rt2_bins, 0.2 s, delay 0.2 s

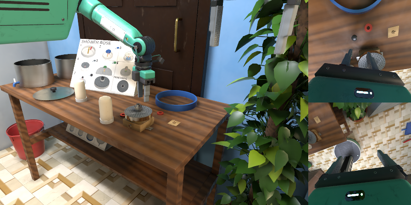R 357 -321 1118, 1 -1 -100, 0 -100 1, 110. L 507 127 841, -1 1 -100, -24 -97 -1, 45. Camera -37 -487 1167, 65 65 -39, 71 -70 1

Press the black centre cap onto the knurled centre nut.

0 128 128 128 128 128 128 0 130 130 115 127 127 132 151
